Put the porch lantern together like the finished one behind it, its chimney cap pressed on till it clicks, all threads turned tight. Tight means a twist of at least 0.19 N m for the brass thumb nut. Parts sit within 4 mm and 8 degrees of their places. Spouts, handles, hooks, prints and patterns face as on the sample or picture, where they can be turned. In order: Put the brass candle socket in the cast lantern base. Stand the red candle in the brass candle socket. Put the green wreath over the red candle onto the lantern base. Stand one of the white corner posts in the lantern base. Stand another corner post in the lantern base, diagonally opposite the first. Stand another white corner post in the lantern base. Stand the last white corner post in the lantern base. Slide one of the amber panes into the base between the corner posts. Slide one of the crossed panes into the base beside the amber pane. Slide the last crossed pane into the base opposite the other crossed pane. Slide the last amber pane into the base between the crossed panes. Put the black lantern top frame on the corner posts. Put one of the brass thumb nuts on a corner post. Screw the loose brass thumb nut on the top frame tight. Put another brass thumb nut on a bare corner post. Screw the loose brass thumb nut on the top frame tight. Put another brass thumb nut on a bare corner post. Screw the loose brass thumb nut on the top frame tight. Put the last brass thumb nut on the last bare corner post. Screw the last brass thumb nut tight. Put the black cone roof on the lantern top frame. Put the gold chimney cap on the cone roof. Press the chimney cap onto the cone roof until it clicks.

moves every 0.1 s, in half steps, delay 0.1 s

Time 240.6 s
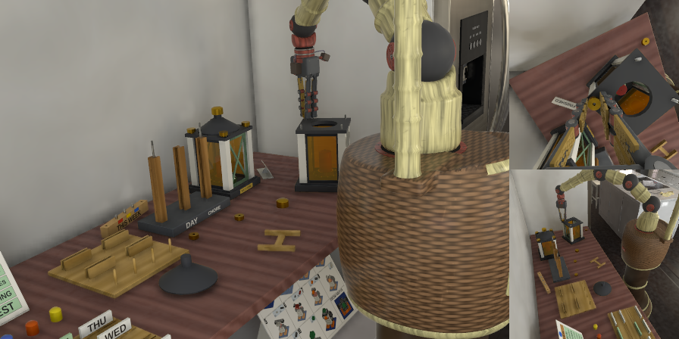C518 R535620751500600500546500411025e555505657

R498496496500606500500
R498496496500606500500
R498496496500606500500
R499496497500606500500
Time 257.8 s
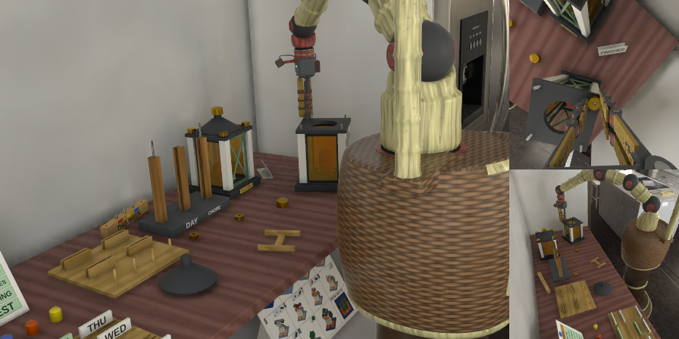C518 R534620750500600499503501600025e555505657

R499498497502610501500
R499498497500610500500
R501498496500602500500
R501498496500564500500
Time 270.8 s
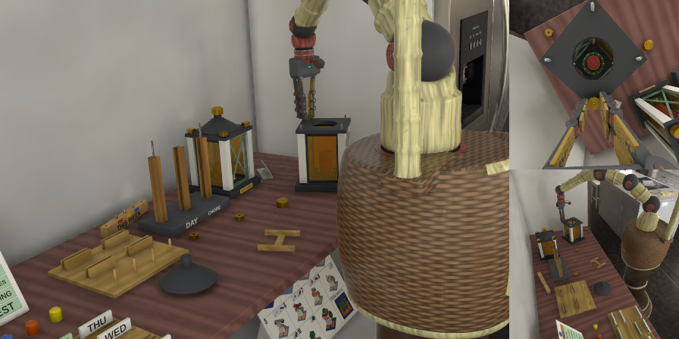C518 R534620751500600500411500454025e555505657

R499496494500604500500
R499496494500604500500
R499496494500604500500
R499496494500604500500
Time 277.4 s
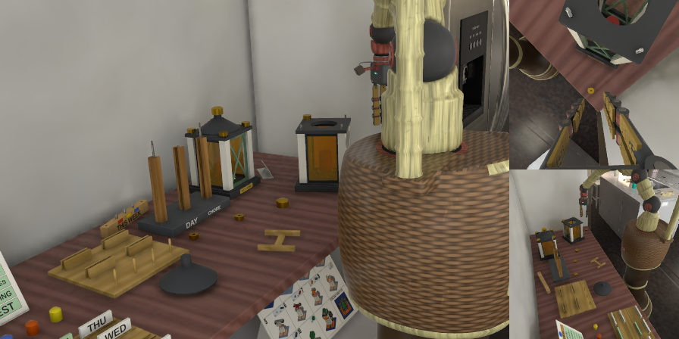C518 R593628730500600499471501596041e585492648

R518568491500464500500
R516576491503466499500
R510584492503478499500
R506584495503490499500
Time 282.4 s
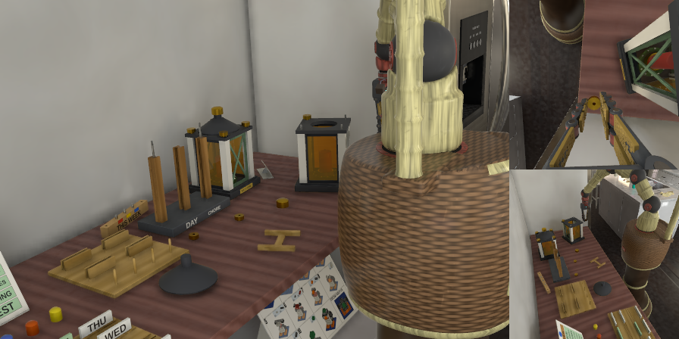C518 R596638729500600499409500542025e587498651

R494474501500464500500
R494474501500464500500
R494476498500464500500
R494476498500462500500
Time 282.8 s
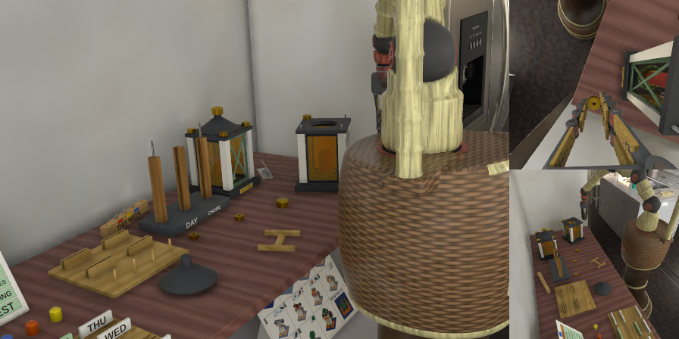C518 R595633730500600500401500516025e586495650

R494474498500462500500
R494472498500464500500
R494474498500464500500
R494476498500464500500
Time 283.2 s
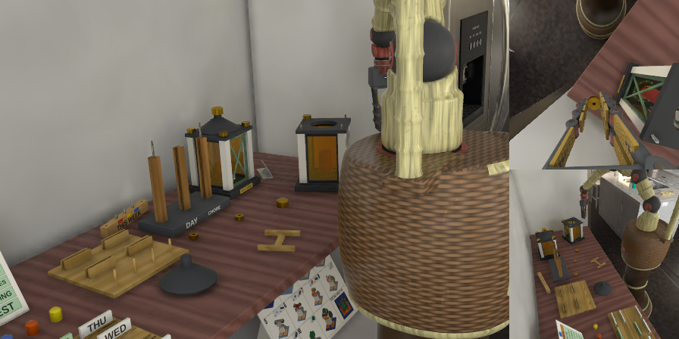C518 R593628730500600500401500487025e585492649

R496476499500464500500
R496474499500464500500
R496474499500464500500
R494474498500464500500
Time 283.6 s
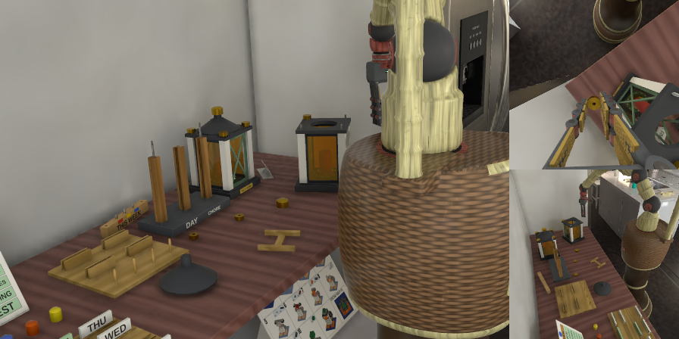C518 R592624731500600500408500461025e584490647

R494474498500464500500
R493474500500464500500
R493474500500464500500
R493474500500464500500
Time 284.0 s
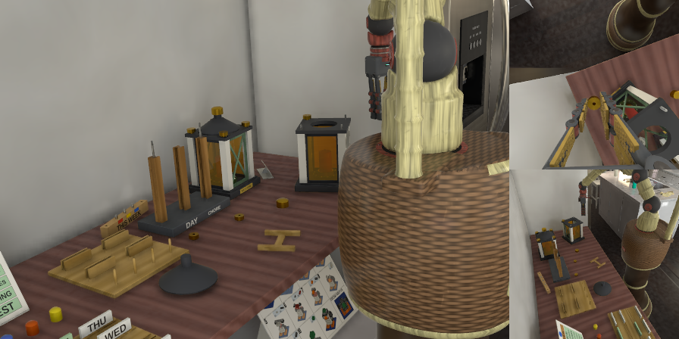C518 R591619731501600500422500437025e584487646

R493476500500464500500
R490478500502462501500
R487480501502462501500
R486482503500464500500
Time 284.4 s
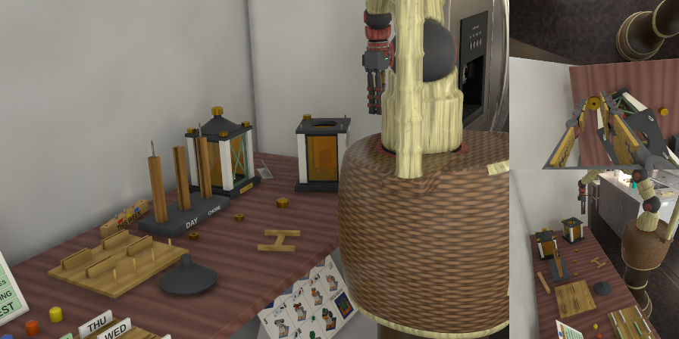C518 R589615732500600500443500418025e583485645

R483486503500464500500
R482490505500464500500
R481492504500464500500
R481492504500464500500
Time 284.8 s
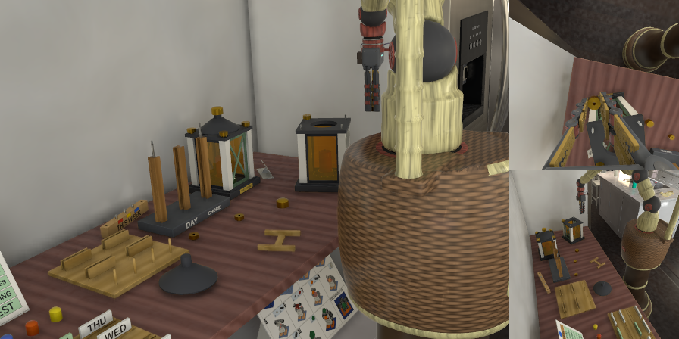C518 R585613733500600500467500405025e581485645

R481494504500464500500
R481494504502464501500
R481496504502464501500
R481496504500464500500
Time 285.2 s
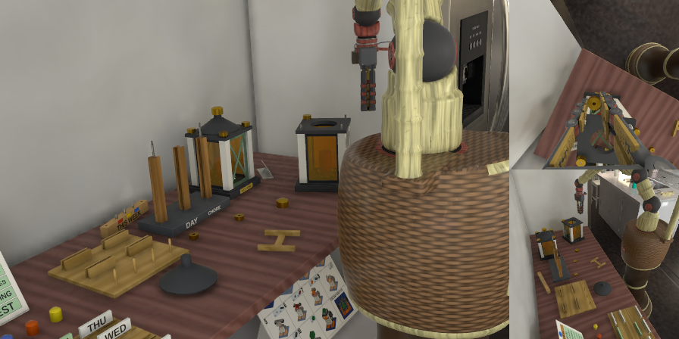C518 R580613735500600500495500400025e579486646

R479496505500464500500
R479498505500464500500
R481498504500464500500
R481496504502464501500
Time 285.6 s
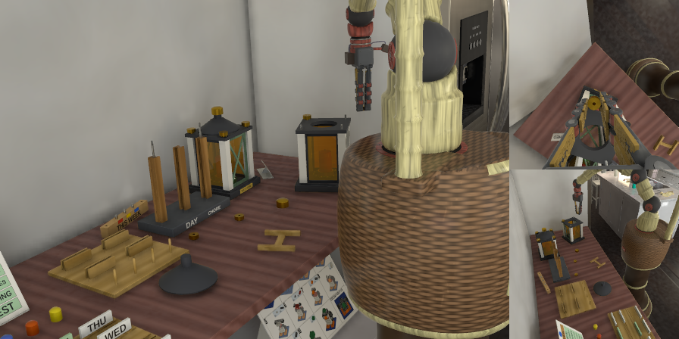C518 R576613737500600499522499402025e576487647

R479494505502464501500
R481496504500462500500
R479498505500462500500
R478498504500464500500
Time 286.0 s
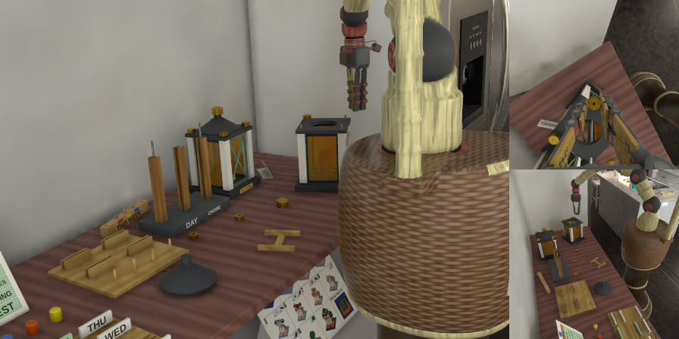C518 R572613738500600499548500413025e574488648

R479498505500464500500
R479496505502464501500
R481496504502464501500
R482496502500466500500
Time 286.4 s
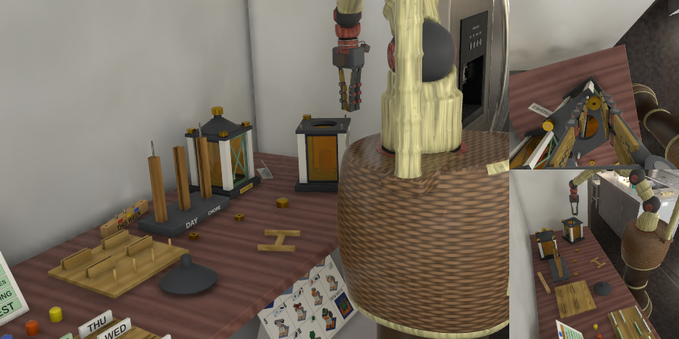C518 R567613740500600500570500429025e572490649

R484496501500472500500
R487498501500478500500
R493496500502486501500
R497496498502494501500
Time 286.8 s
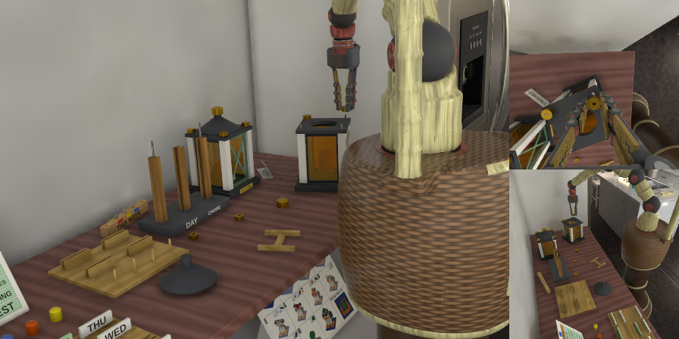C518 R563614741500600499583500444025e570491650

hold
hold
hold
R499496497501498498500
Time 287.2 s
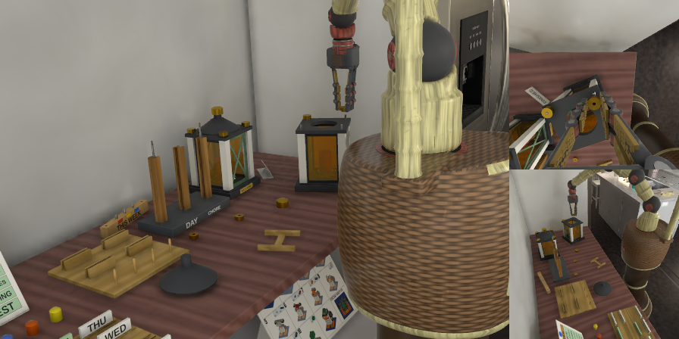C518 R563614741499600500584500445025e570491650

hold
R501494496500500500500
hold
hold
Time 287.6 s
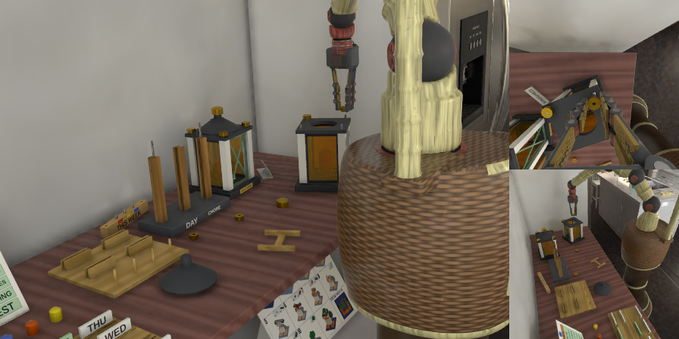C518 R563614741500600500584500446025e570491650

hold
R503500502
R507502505
R508504506
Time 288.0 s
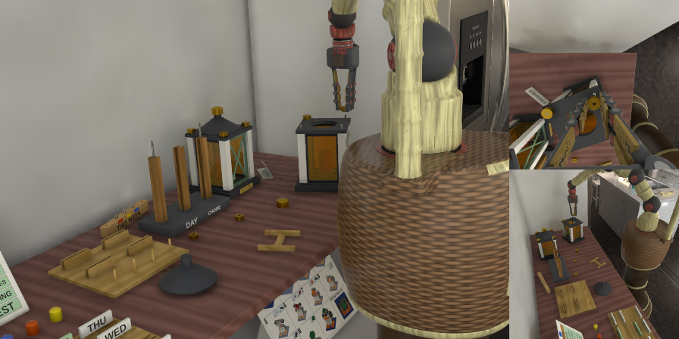C518 R564614742500600500584500446025e570491650

R508504503
R506504499
R501502498
R499502497
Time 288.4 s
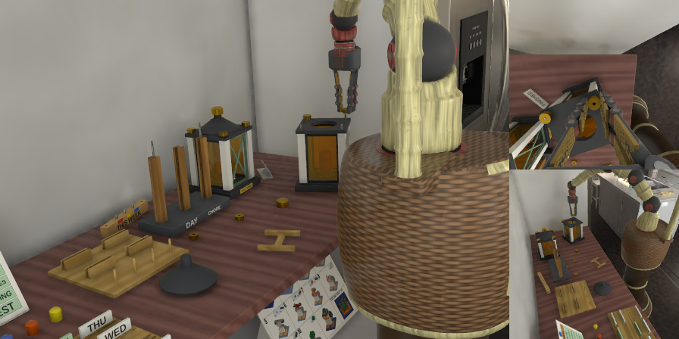C518 R565616743500600500584500446025e571493651

R501504496
R501504496
R501504496
hold
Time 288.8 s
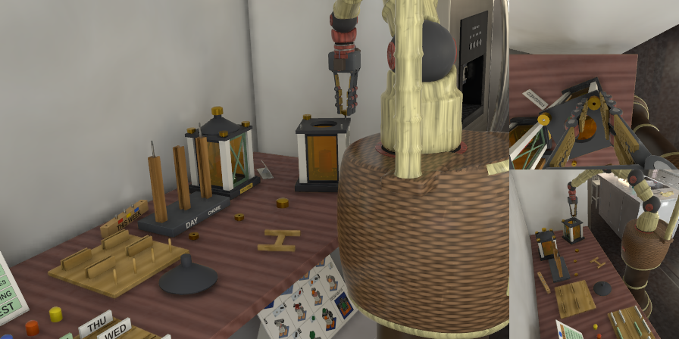C518 R565617743500600500584500446025e571494652

hold
hold
R501498496
R501502496
R501506496
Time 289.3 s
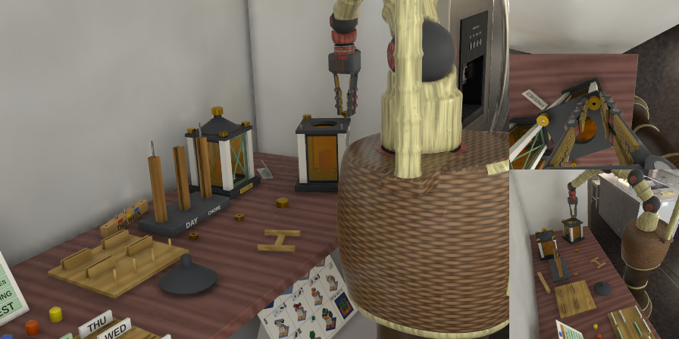C518 R565618743500600500584500446025e571494652

R499504497500508500500
R501502496500544500500
R501498496500582500500
R501498496500598500500
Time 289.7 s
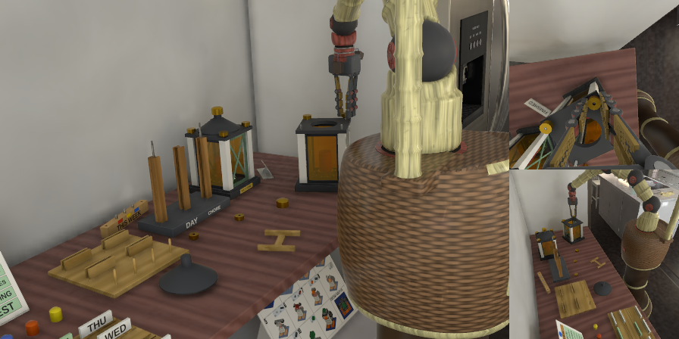C518 R565619743500600500570500429025e571495652

R501498496500602500500
R502498494500604500500
R502498494500604500500
R502498494499602502500
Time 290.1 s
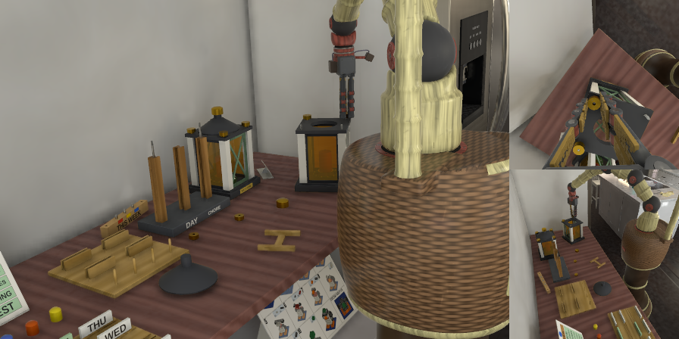C518 R565619743500600500501500400025e570495652

R502498494500602500500
R502498494500604500500
R502498494499604502500
R502498494500604500500
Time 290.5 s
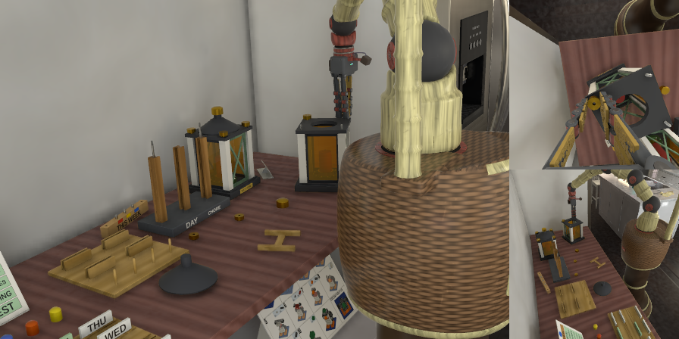C518 R565620743500600500431500428025e570495652

R500498493500604500500
R500498493499604502500
R500498493499602502500
R500498493500602500500
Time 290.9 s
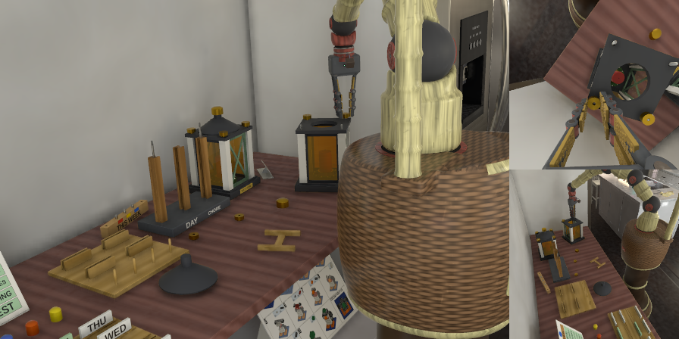C518 R565620743500600500400500497025e570495652

R500498493500604500500
R500498493499604502500
R500498493499604502500
R500498493502604501500
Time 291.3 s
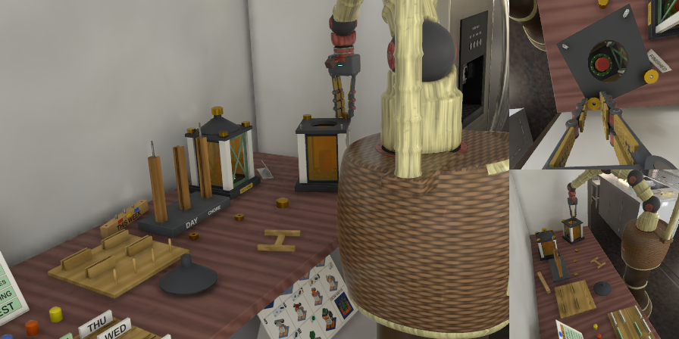C518 R565620743500600500427501568025e570495652

R499498494502602501500
R499498494499602502500
R499498494499604502500
R499498494502604501500
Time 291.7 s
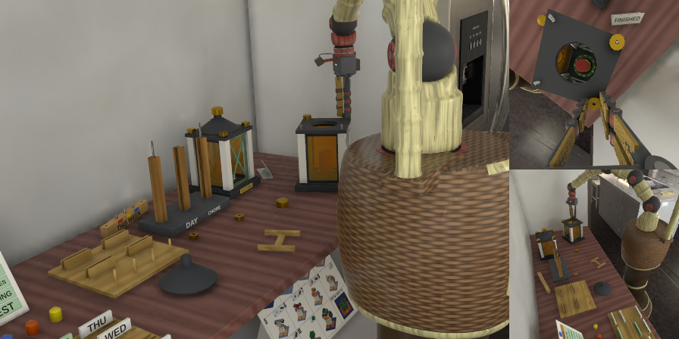C518 R565620743500600500495500600025e570495652

R499498494500602500500
R499498494500602500500
R499498494502604501500
R499498494502604501500
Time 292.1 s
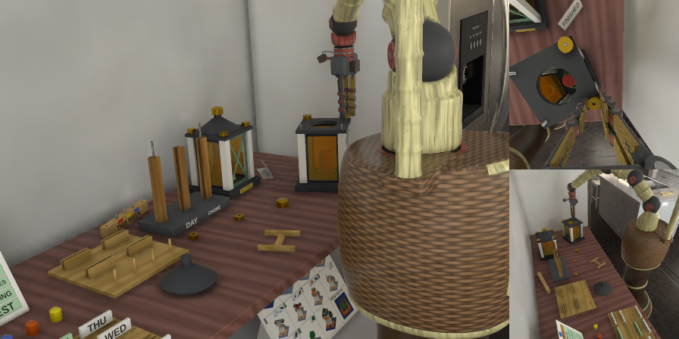C518 R565620743501600500566500575025e570495652

R498498496500596500500
R499498497499560502500
R499498497499522502500
hold
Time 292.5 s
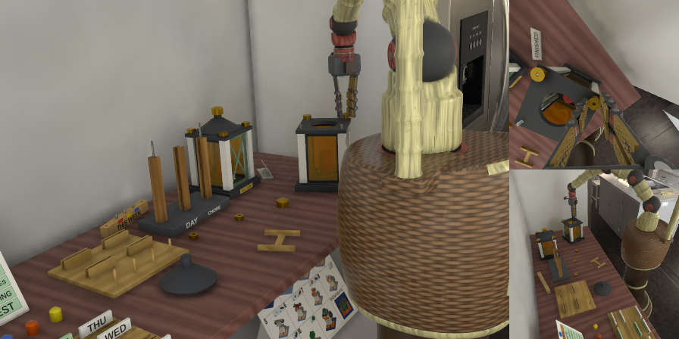C518 R565620743500600500596500528025e570495652

hold
R499498497500500500510
R499498497500500500509
hold
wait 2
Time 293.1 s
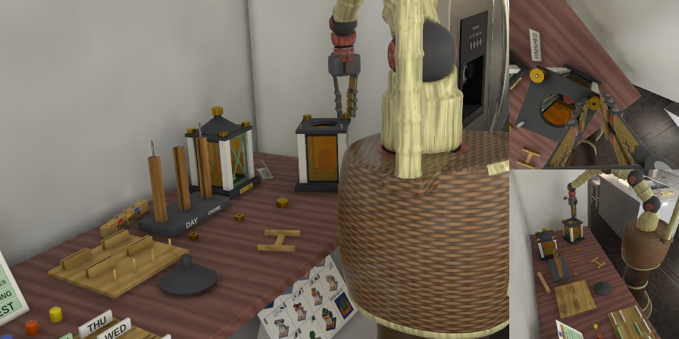C518 R565620743500600500596500528026e570495653

R501496496
R501494496502492501500
R501494496502456501500
R501494496500418500500
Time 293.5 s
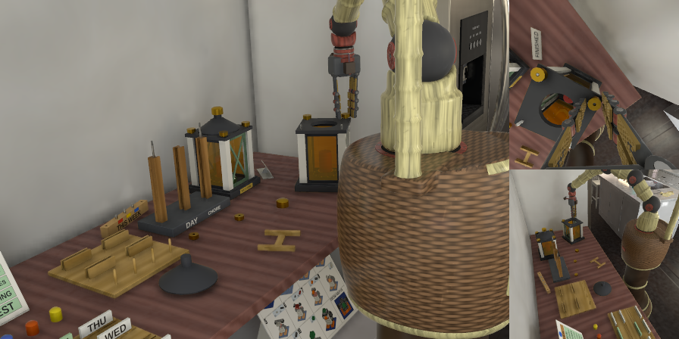C518 R565620743500600500594500534034e570495652

R501494496500400500500
R499496497500396500500
R501496498500396500500
R502496497500396500500
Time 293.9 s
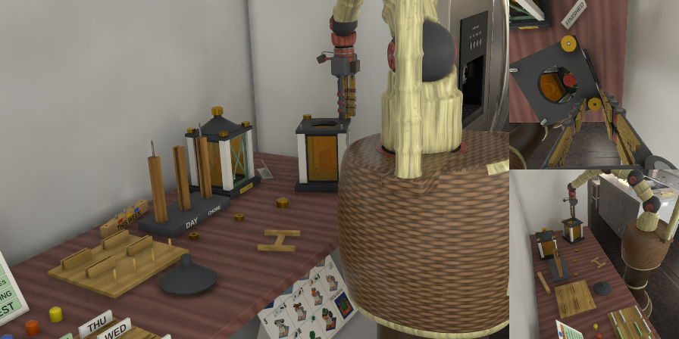C518 R565620743500600500547500589034e570495652

R501496496500396500500
R501496496500396500500
R501494496500396500500
R501496496500398500500
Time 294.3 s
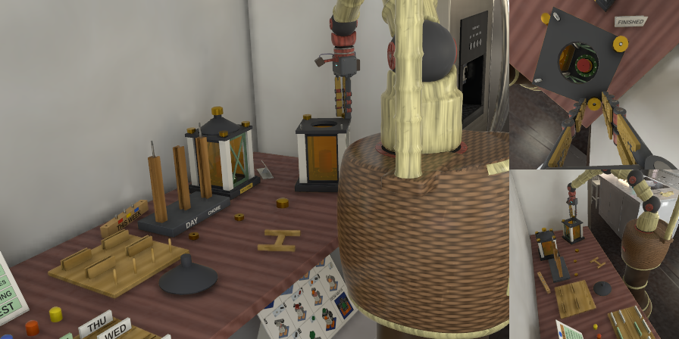C518 R565620743500600499471501596034e570495653

R501496496502398501500
R501496496502396501500
R501494498501396498500
R501494498501396498500
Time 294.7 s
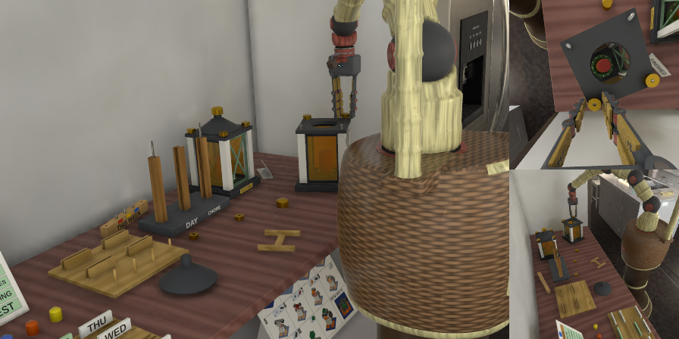C518 R565620743500600500412500548034e571495652

R499496497500396500500
R501496496500396500500
R501496496500396500500
R501496496500396500500
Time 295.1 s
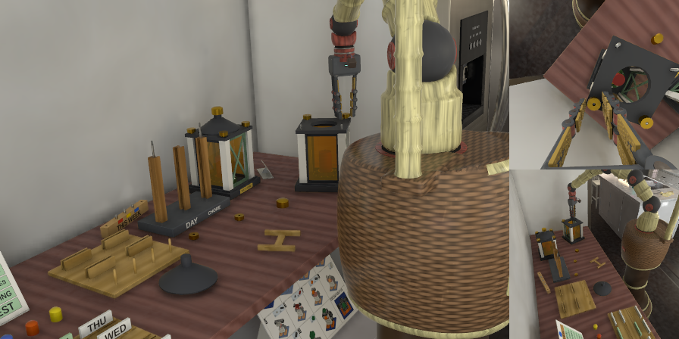C518 R565620743500600500404500472034e571495652

R499496497500398500500
R499494497501398498500
R501494496501396498500
R501496496500396500500
